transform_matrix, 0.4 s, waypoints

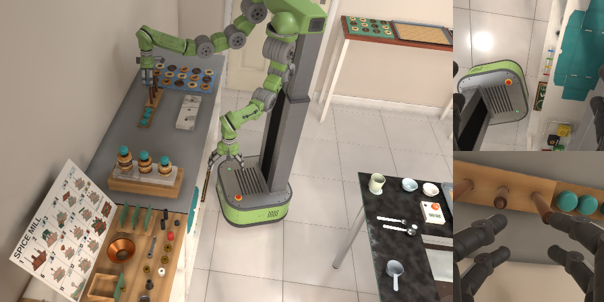R 639 -132 144, 3 11 -99, 12 99 11, 38, tips 18 -27 147, 18 27 146, -18 27 146, -18 -27 146. L 350 457 70, 0 0 -100, 97 -23 0, 126, tips 18 74 147, 18 -74 147, -18 -74 147, -18 74 147. Base. Camera 702 1594 1311, -21 -69 -70, -97 23 7
right matrix: -0.992 0.120 0.035 0.639 0.123 0.987 0.107 -0.132 -0.021 0.110 -0.994 0.144; gripper: 0.038; thumb: 0.018 -0.027 0.147; index: 0.018 0.027 0.146; middle: -0.018 0.027 0.146; ring: -0.018 -0.027 0.146
left matrix: 0.228 0.974 -0.002 0.350 0.974 -0.228 -0.001 0.457 -0.002 -0.002 -1.000 0.070; gripper: 0.126; thumb: 0.018 0.074 0.147; index: 0.018 -0.074 0.147; middle: -0.018 -0.074 0.147; ring: -0.018 0.074 0.147
base: 0.000 0.000 0.000

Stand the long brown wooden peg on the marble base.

right matrix: -0.942 0.336 0.003 0.653 0.336 0.942 0.002 -0.106 -0.002 0.002 -1.000 0.139; index: 0.018 0.027 0.147; middle: -0.018 0.027 0.147; ring: -0.018 -0.028 0.147
left matrix: 0.228 0.974 -0.002 0.350 0.974 -0.228 0.000 0.457 -0.001 -0.002 -1.000 0.070
